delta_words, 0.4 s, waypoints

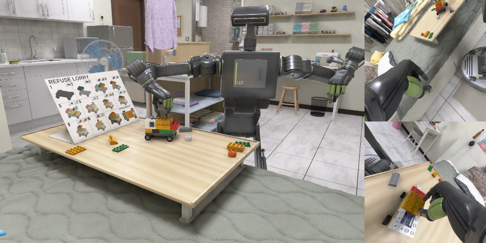R -83 300 1094, 0 100 -1, 98 0 -18, 10, tips 15 28 124, 15 64 125, 6 43 74, -10 40 66, -21 39 60. L 685 254 1172, 0 100 1, 83 0 55, 6, tips 15 -32 125, 16 -62 125, 6 -43 75, -10 -40 66, -22 -39 60. Base. Camera 529, 0 29 96, 100 0 0

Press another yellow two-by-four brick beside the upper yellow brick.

R right 0 tipaway 0 close 10t501503499i500495499m500500500r500500500l500500500 L open 1t500500500i500499500m500500500r500500500l500500500 B500500500
